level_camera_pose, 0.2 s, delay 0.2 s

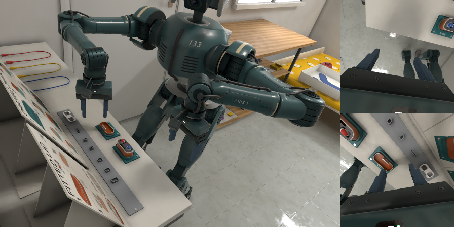R -163 576 735, 1 100 0, -98 1 -18, 58. L 132 537 582, 0 100 0, -63 0 77, 88. Base. Camera 1429, 10 58 81, 98 -17 0
R459644434501600500402501482058 L533634395500600500437500577088 B500500500

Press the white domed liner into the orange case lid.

R441645440501600500408501540080
